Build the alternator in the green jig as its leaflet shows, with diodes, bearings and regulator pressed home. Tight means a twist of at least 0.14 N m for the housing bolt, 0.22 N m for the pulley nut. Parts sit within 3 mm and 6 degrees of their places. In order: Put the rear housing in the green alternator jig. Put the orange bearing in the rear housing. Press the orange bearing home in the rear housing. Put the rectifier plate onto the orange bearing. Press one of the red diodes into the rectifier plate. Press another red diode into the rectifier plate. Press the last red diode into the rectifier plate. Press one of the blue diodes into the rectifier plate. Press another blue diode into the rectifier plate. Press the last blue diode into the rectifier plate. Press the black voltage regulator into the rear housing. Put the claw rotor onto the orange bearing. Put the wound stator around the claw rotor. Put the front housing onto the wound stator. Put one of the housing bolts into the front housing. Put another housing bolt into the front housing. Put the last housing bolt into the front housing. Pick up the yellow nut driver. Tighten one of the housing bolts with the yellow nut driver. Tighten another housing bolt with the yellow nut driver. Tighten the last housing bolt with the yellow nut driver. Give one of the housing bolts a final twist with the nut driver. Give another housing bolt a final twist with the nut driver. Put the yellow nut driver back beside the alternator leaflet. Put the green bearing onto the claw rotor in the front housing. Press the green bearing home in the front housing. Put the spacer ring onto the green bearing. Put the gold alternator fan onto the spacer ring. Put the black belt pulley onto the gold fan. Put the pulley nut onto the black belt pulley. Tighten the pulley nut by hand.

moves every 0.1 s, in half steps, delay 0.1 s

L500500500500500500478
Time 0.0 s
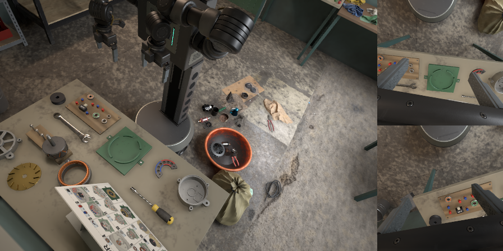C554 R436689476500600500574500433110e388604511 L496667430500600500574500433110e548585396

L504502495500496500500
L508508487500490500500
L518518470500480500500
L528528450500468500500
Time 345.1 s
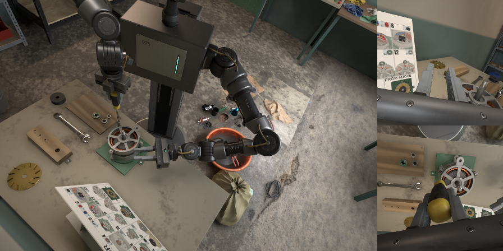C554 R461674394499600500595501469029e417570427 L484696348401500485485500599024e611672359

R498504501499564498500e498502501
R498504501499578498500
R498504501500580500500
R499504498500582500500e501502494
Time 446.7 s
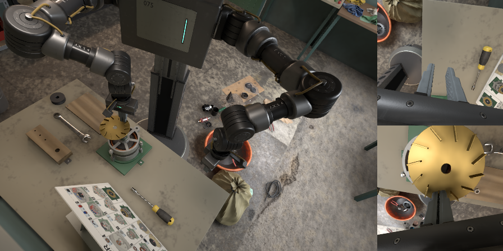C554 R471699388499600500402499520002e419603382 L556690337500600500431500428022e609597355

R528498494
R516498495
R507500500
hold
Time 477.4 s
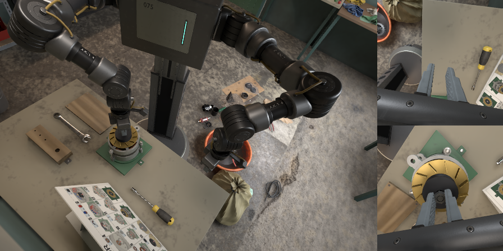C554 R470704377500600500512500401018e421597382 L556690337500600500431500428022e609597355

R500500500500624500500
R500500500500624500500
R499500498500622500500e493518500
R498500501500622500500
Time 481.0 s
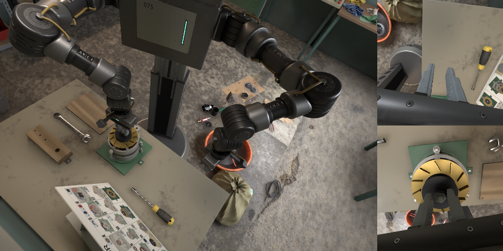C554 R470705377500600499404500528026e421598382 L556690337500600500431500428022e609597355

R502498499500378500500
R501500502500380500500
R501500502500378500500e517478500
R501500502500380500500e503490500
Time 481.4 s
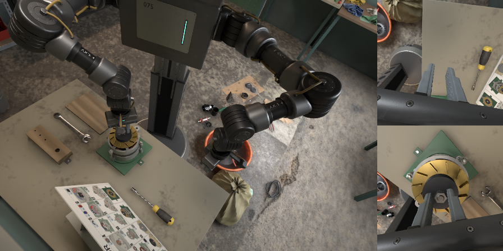C554 R470704377500600499417500444026e424594382 L556690337500600500431500428022e609597355

R500500500500380500500
R498500501500378500500
R498498501500378500500e496500501
R501500502500378500500
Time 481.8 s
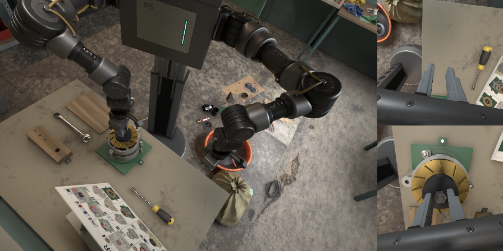C554 R470704377500600500489500401026e424593382 L556690337500600500431500428022e609597355

R501500502500378500500
R500500500500376500500e497504500
R501500502500386500474
R498500501500426500500
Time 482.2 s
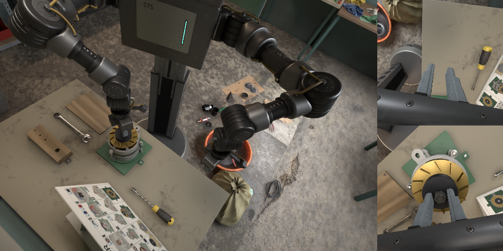C554 R470705377501600500575500434026e424594382 L556690337500600500431500428022e609597355

hold
R500500500500494500500
hold
R501500502
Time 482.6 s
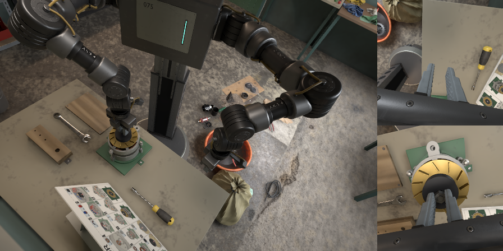C554 R470704377500600500583500445018e424593382 L556690337500600500431500428022e609597355

hold
hold
R500500500500550500500
R500500500500598500500
R502500499500620500500
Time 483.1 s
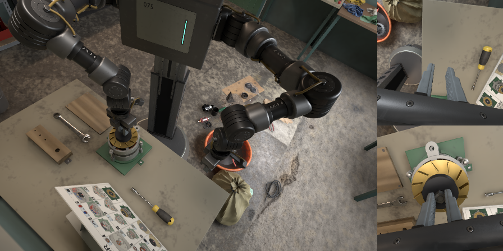C554 R470704377500600500569500427018e423595382 L556690337500600500431500428022e609597355

R500500500500620500500
R500500500500622500500
R500500500500622500500
R500500500500622500500e488520501
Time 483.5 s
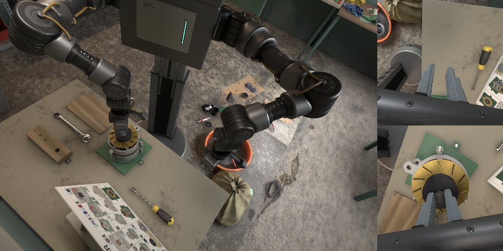C554 R470705377500600500489500401018e420600382 L556690337500600500431500428022e609597355

R500500500499622498500
R500500500499622498500
R500500500500622500500e493516500
R500500500500622500500
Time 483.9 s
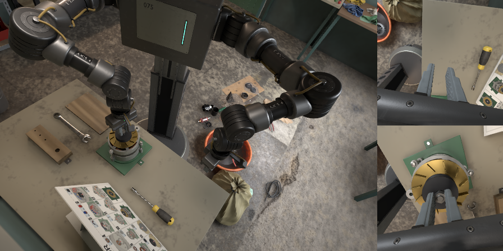C554 R470705377500600499411500454018e417604383 L556690337500600500431500428022e609597355

R498500501500622500500
R498500501500622500500
R498500501500622500500
R498500501500622500500e496514501
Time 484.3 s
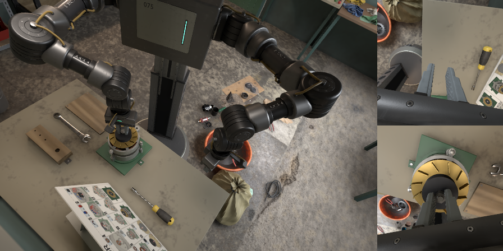C554 R469705377500600499404500528018e415609383 L556690337500600500431500428022e609597355

R500500503500622500500e499506498
R501500502500622500500e503494498
R501500502500622500500
R501500502500622500500e500504500
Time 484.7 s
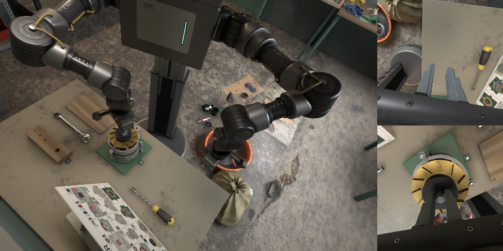C554 R469705377499600499459500591018e416609383 L556690337500600500431500428022e609597355

R500500503500622500500e503490498
R501500502500622500500
R501500502500622500500e496508501 Le500498500
R501500502499622498500e496504501
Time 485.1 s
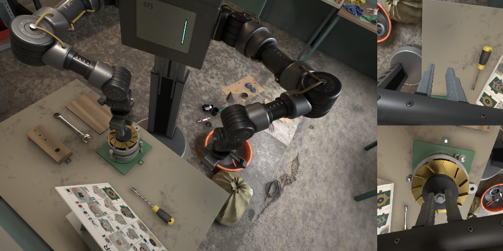C554 R469705377499600500544500590018e416610383 L556690337500600500431500428022e609597355

R501500502499614498510e502490499
R501500502500574500508
R500500500500530500500
hold
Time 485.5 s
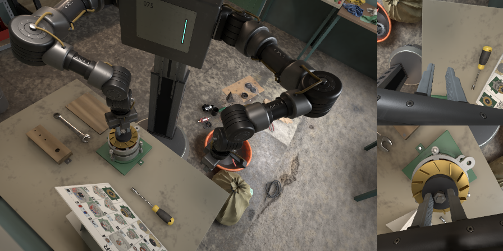C554 R470705377499600500590500545026e416609383 L556690337500600500431500428022e608596355

hold
hold
R498500501500450500500
R500500500500402500500e506482498
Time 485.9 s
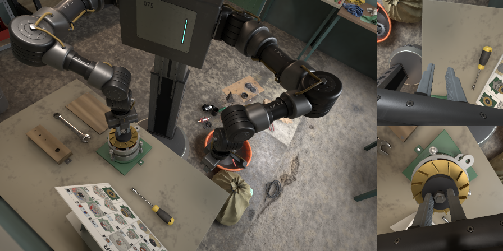C554 R469705377500600500588500547026e416609383 L556690337500600500431500428022e608596355

R500498500500380500500
R500498500500378500500
R499498498500376500500e509474498
R499500498500378500500
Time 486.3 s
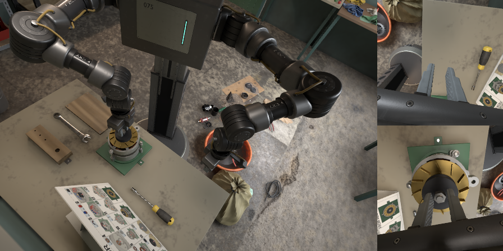C554 R469705377500600500524500597026e418604383 L556690337500600500431500428022e609597355

R499500498500378500500
R500500500500378500500
R502500499498380501500e516476498
R500500500498378501500
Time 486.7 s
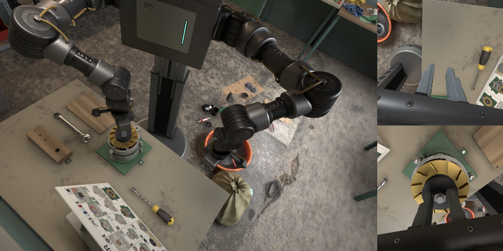C554 R469705377500600500441500581026e420600382 L556690337500600500431500428022e609597355

R501500502500378500500
R502498499500378500500
R500500500500378500500e517476500
R500500500500378500500
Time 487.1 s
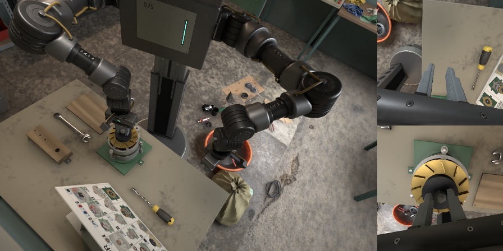C554 R470705377500600499400500507026e423596382 L556690337500600500431500428022e609597355

R501498502500378500500e510486500
R501498502500378500500e500500500
R500500500500378500500
R500500500500378500500e493506500
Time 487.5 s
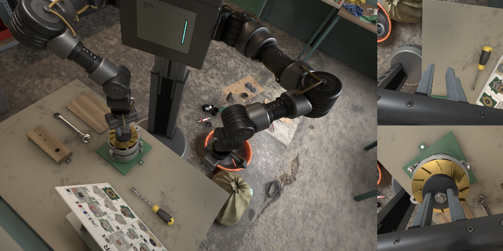C554 R470705377500600500431500428026e424594382 L556690337500600500431500428022e609597355

R500500500500378500500
R501500502500378500500
R501500502500378500500e500500500
R501498502500380500500
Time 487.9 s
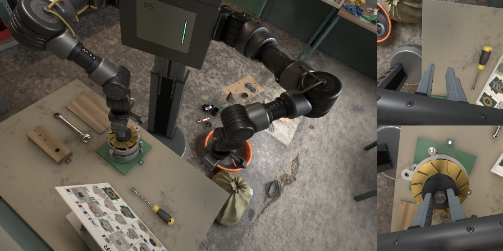C554 R470705377500600500511500401026e424594382 L556690337500600500431500428022e609597355

R498500501500378500500
R498500501500386500474
R500500503500426500500
hold
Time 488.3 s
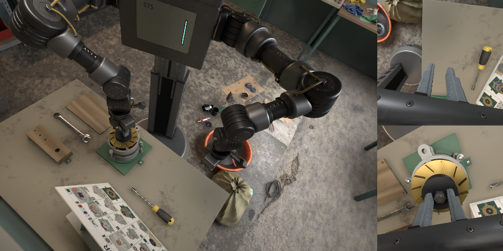C554 R470705377500600500580500440024e426592382 L556690337500600500431500428022e609597355

hold
hold
hold
R500500500500548500500
R502500499500596500500
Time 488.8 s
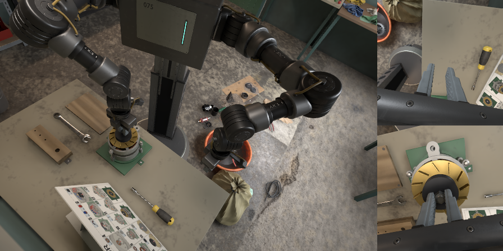C554 R470705377500600500581500442018e425592382 L556690337500600500431500428022e609597355

R502500499500620500500
R499500498500622500500
R499500498499622498500
R500500500500622500500e486518501
